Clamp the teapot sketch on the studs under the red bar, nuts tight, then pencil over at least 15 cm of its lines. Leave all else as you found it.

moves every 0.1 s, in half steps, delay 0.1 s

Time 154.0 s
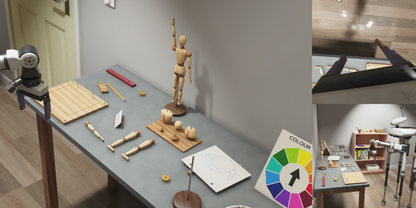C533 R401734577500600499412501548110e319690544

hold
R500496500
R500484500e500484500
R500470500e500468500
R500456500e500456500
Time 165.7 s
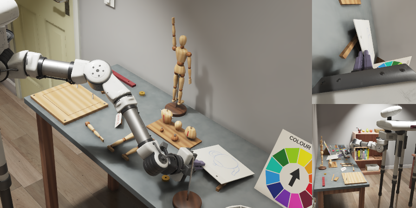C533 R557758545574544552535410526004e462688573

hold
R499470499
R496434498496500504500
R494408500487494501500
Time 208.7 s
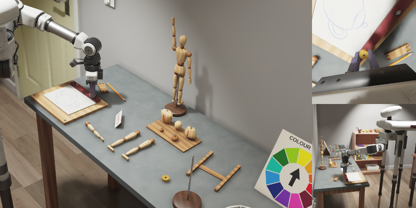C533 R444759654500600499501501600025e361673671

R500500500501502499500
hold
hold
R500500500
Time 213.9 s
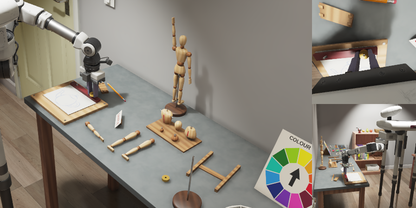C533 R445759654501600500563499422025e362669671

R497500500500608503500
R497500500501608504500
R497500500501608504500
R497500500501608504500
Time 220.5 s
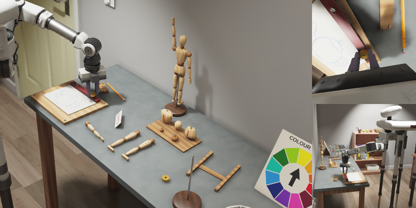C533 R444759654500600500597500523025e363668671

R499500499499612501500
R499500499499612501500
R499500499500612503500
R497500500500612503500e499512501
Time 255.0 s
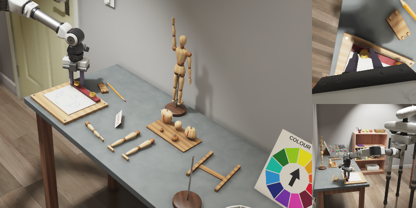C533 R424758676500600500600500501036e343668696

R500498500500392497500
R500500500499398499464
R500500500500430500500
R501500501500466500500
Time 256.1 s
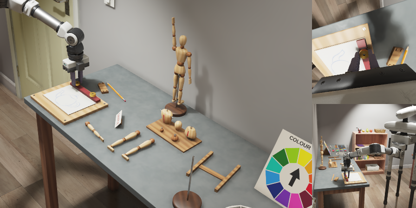C533 R424758676500600500574500567025e343665695

R500502500500586500500
R500502500500606503500
R500502500500608503500
R500502500500610503500
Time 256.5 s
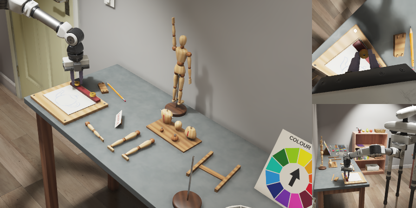C533 R424758677501600500600499505025e342668696

R500502500500610503500
R500502500503608503500
R500502500503608503500
R499502501503608503500
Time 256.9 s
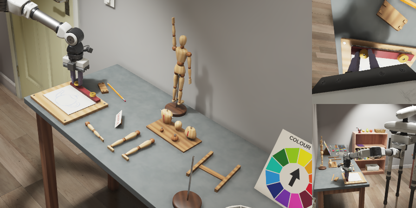C533 R424758677501600499581498441025e341671697

R499502501503608503500
R499502501503608503500
R499502501504610502500
R499502501504610502500
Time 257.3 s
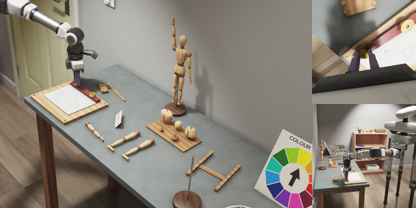C533 R424758676501600498515498401025e341673698

R499502501504608502500
R499502501504608502500
R499502501504608502500
R499502501506608500500
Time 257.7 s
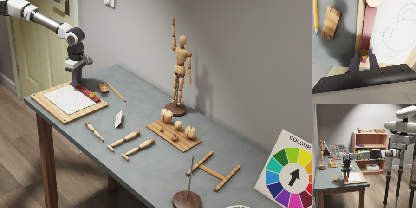C533 R424758676500600498441498419025e341675698

R499502501504608499500
R499502501503610500500
R499502501503610500500
R499502501503608500500
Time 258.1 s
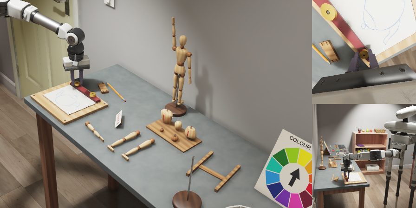C533 R424758676500600499401499485025e340677698

R499502501503608500500
R499502501503608500500
R500502503503608500500
R500502503503608500500
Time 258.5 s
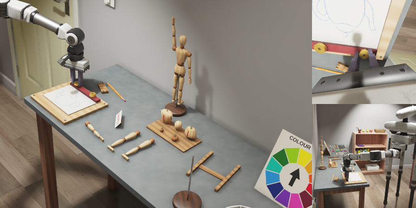C533 R424758676500600499419500558025e340678698

R500502503503608500500
R500502500501608501500
R500502500501602501511
R500502500501570501500
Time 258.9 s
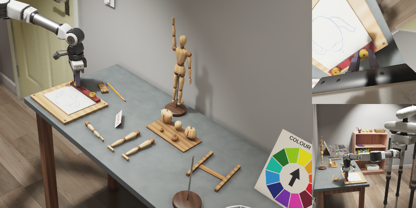C533 R424758676500600499483501599025e340679698

R500502500501534501500
hold
R500502500501502499500
hold
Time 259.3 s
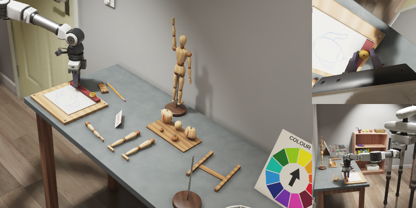C533 R424759676500600500507500600036e340679698

R500500500500500500500
hold
R500500500
hold
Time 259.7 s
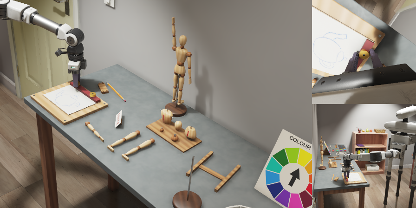C533 R424759676500600500507500600036e340679698

hold
R500500500500456500500
R500500500500412500500
R500500500500394500500
R501500501501392499500
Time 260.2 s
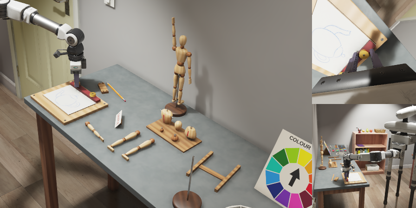C533 R424759676500600500468500595036e340678698

R501500501501390499500
R500500500500390497500
R500500500499392499500
R500500500499392499500
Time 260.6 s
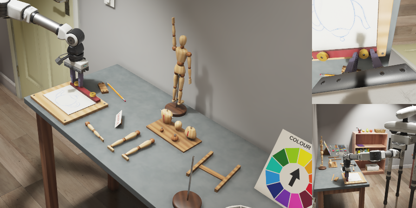C533 R424759677500600500406500535036e340677698

R500500500500392500500
R500500500501392499500
R500500500500390497500
R500500500500390497500
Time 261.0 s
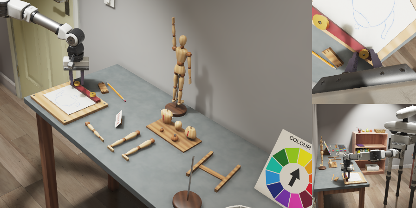C533 R424759677500600500405500468036e341676698

R499500501499392499500
R500500500499392499500
R500500500500390500500
R500500500500392500500
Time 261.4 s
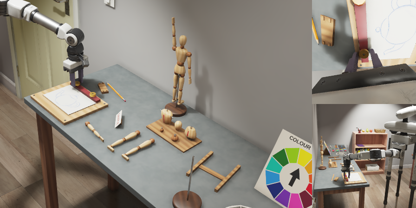C533 R424759677500600500465500406036e341674698

R500498500501392499500
R500498500500392497500
R500500500499390499500
R500502500499390499500
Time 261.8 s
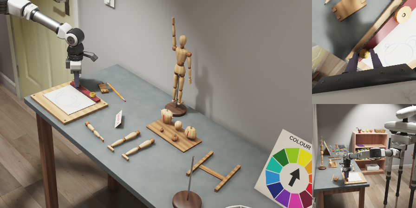C533 R424758677500600500532500405036e341672697

R500500500500392500500
R501498499501392499500
R500500500501392499500
R500500500499392499500
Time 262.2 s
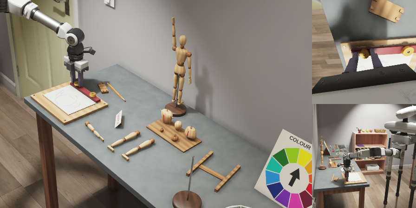C533 R424758677500600500590500456036e342669696

R500500500499390499500
R500500500500390500500
R500500500500392500500
R500500500501398499464
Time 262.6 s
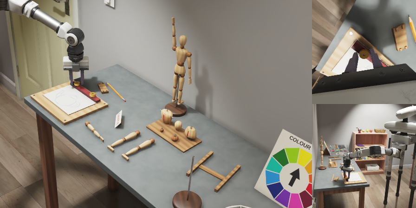C533 R424759677500600500591500541036e343667696

R500500500501430499500
R500500500500466500500
R500500500
hold
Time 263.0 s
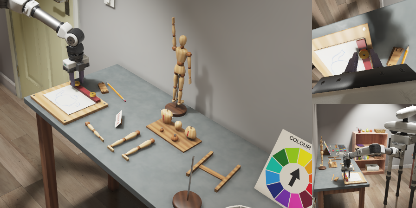C533 R424759677500600500573500569029e344665695

hold
hold
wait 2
R500500500500542500500
R500500500500584500500
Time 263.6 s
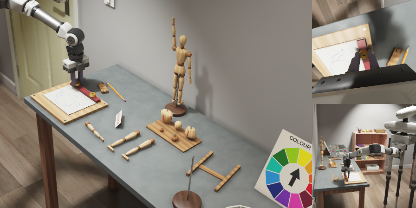C533 R424759677500600500579500561025e344666695

R500500500500602500500
R500500500500602500500
R500500500500604503500
R500500500500604503500
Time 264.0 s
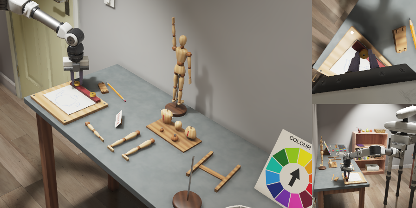C533 R424759677501600500600499501025e342669696

R500500500500604503500
R500500500501604501500
R499500499503604503500
R497500500503604503500
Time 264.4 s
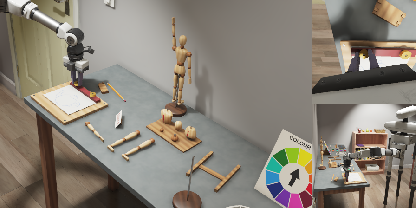C533 R424759677501600499573499432025e341671697

R497500500503604503500
R499500501503604503500
R499500501503604503500
R499500501503604503500
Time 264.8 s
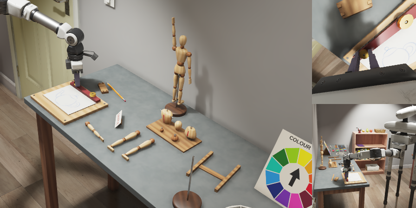C533 R424759676501600499507498400025e341674698

R499500501504604502500
R499500501504604502500
R499500501504604502500
R499500501504602502500
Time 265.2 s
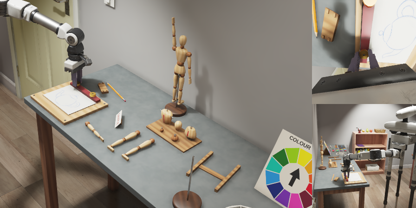C533 R424759676500600498437499422025e340676698

R499500501506596500500
R499500501506586500500
R499500501504572499500
R499500501503558500500
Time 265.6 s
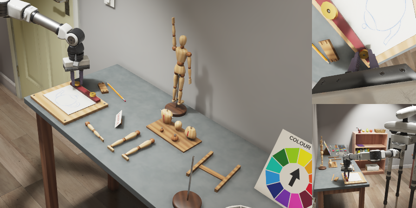C533 R424759676500600499403500475025e340677698

R499500501503544500500
R499500501503532500500
R499500501501520499500
hold
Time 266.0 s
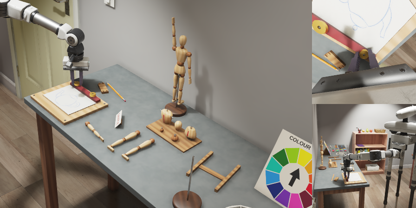C533 R424759676500600500400500499025e340677698

hold
R500500500500500500500
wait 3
R500500500500500500513
hold
hold
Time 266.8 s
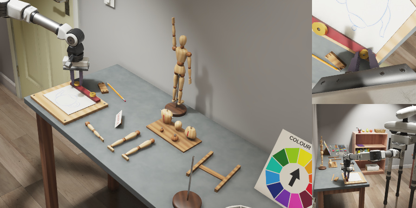C533 R424759676500600500400500500025e340677698

hold
hold
R500500500
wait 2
R501480501501480501500
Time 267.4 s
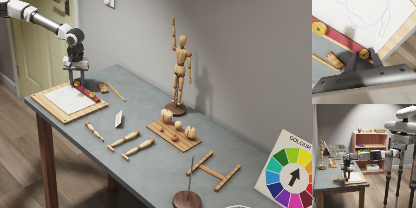C533 R424759676500600500400500500038e340677698

R505460503503454500500
R512458505503430500500
R518470505503418500500
R525480507503414500500
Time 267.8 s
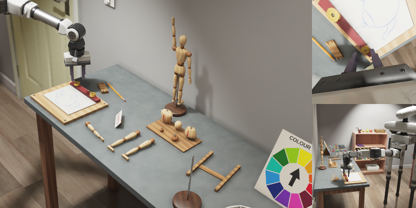C533 R427751677499600502414500450038e342672697

R531486507504412499500
R532492509504412499500
R536494511504412496500
R540496512504412496500
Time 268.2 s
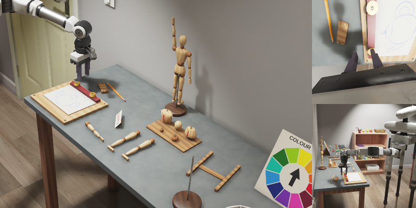C533 R433749679498600503453502412038e349670694

R543498512504412496500
R546500512506412497500
R546502515506412497500
R545500514506412495500
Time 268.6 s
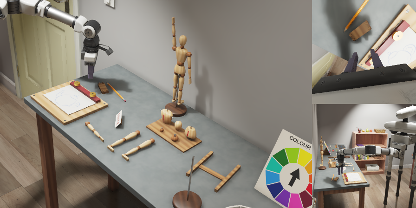C533 R442749682496600505515505401038e358670690

R545500514506412495500
R543500512506414495500
R542500514506414495500
R537500515507412493500
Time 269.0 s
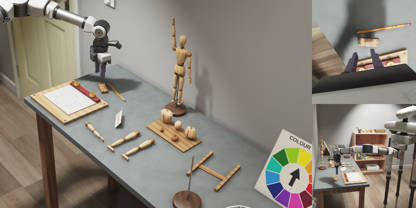C533 R451749685496600506571508430038e367671685

R535498512507412493500
R531498510507414493500
R528498510507414493500
R522500510509412492500
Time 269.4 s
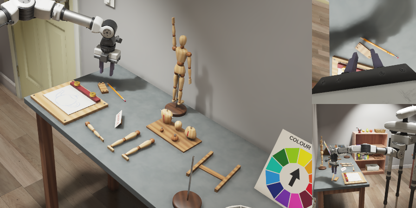C533 R458749688494599508599507486038e374672680

R518500508510412493500
R512502505510414493500e518492478
R508504503509420492500
R503502503507448493500
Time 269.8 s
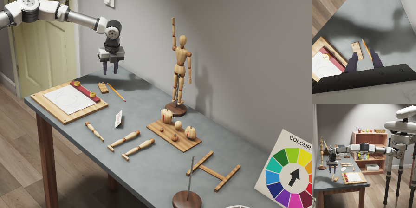C533 R461749689493599511589501546038e378671676

R500502500503480497500
hold
hold
hold
R497530505500500500482
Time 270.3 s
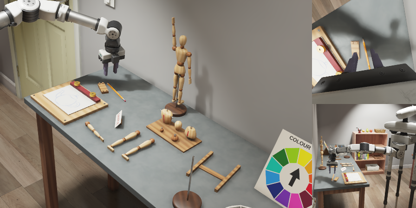C533 R461750689493599512584500554038e378671676

R497558511500502500477
R497568511
R498556507
R500544503
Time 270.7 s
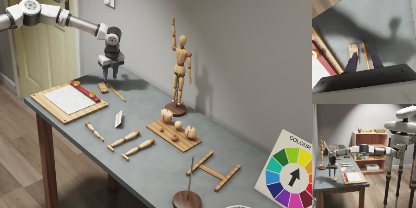C533 R460762691493599512585500553022e379678676

R500534500
R500524500
R499518501
hold
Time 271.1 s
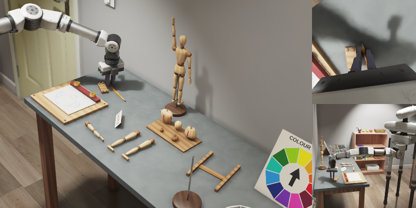C533 R460767691493599512585500553015e380681676

R500502500
hold
hold
R500502500500500500485
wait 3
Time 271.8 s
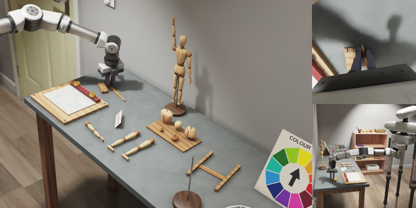C533 R460768691493599512585500553008e380681676

hold
hold
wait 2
R500468500501512501500
R499434499504528502500
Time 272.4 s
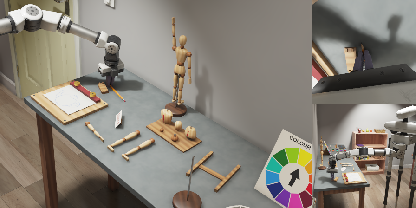C533 R460766691493599512586500551006e379680676

R495418494505550503500
R488424487508568506500
R483436478509578508500
R477448472512580508500
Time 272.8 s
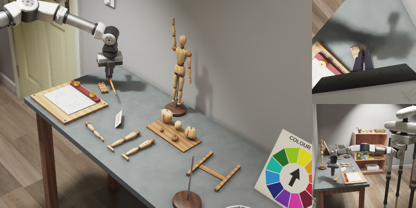C533 R458750688497598521600501508006e374667679

R472462466515578511500
R470472460516576512500
R466482456516576515500e469476514
R463488455517574517500e469498522
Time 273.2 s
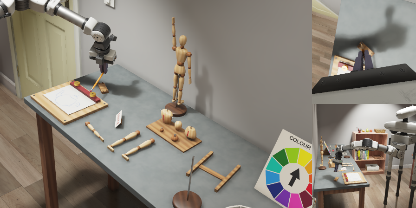C533 R452744681504595530591509460006e367658681

R463494455520574517500e476504519
R464498454523572520500e482506513
R463502453524572521500e490508509
R464506454524570524500e497500503
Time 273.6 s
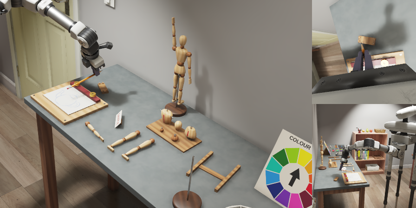C533 R445743672511591541556529422006e362659684

R464510457525570526500e501506501
R465510458528568528500e507502496
R468512461529566530500e510510496
R472512463531566531500e516506491
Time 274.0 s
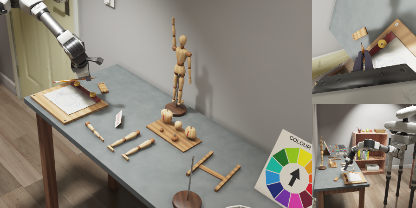C533 R437744663517584551505551414006e363660684

R475514466532564533500e519500488
R477512472532562533500e520508490
R480512475533562537500e522504486
R483510478535560539500e527496479
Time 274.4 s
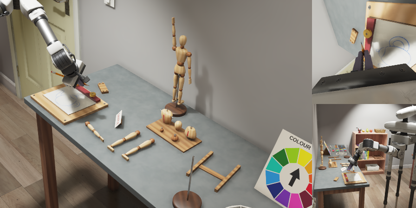C533 R432747656524577559455563437006e367661682

R485508481536558540500e525504483
R488506484536558540500e522502483
R491508490537556542500e524498479
R495504494540554545500e524500479
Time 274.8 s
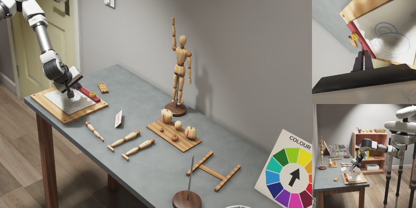C533 R429749652531567567415552487006e373661677

R497502494540552548500e524492476
R497502497538552549500e520494477
R500500500540550550500e517496483
R501500501537546547500
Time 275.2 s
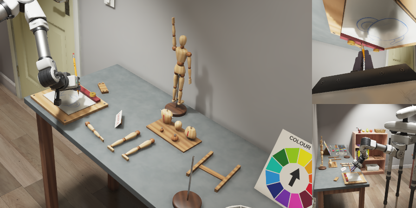C533 R429749652535560572406522527006e377660673

R501498501524528530500
hold
R500500500
R500500500500500500500
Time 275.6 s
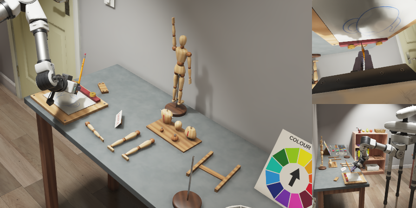C533 R429749652537557574410500544006e379658671

hold
R500500500
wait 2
R500518503
R498532507
